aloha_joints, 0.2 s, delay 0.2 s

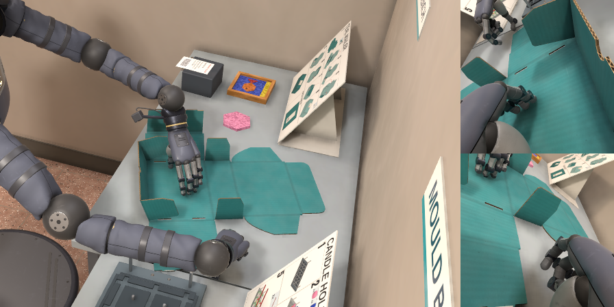R joints 49 34 -12 38 80 -80 -83, 639 -384 773, 12 19 -97, 51 83 23, 35, tips 15 12 111, 15 81 112, 6 44 74, -10 40 66, -21 39 59. L joints 58 11 -68 71 71 -57 -28, 561 -81 775, 3 -3 -100, -24 97 -3, 96, tips 15 12 123, 21 -106 124, 4 -106 125, -12 -106 122, -28 -105 102. Torso joints 629. Base. Camera 375 -1282 1838, 21 76 -62, 98 -18 11
[1.012, 0.185, -1.192, 1.239, 1.245, -0.988, -0.483, 1.00, 0.015, 0.012, 0.123, 0.021, -0.106, 0.124, 0.004, -0.106, 0.125, -0.012, -0.106, 0.122, -0.028, -0.105, 0.102, 0.850, 0.585, -0.203, 0.658, 1.402, -1.393, -1.457, 0.37, 0.015, 0.012, 0.111, 0.015, 0.081, 0.112, 0.006, 0.044, 0.074, -0.010, 0.040, 0.066, -0.021, 0.039, 0.059, 0.629, 0.000, 0.000, 0.000]

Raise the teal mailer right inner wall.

[1.005, 0.146, -1.220, 1.146, 1.250, -1.009, -0.517, 0.92, 0.014, 0.008, 0.123, 0.021, -0.106, 0.124, 0.005, -0.101, 0.129, -0.013, -0.106, 0.122, -0.028, -0.105, 0.102, 0.867, 0.559, -0.213, 0.611, 1.389, -1.372, -1.477, 0.37, 0.015, 0.012, 0.111, 0.015, 0.081, 0.112, 0.006, 0.044, 0.075, -0.010, 0.040, 0.067, -0.021, 0.039, 0.059, 0.628, 0.000, 0.000, -0.001]
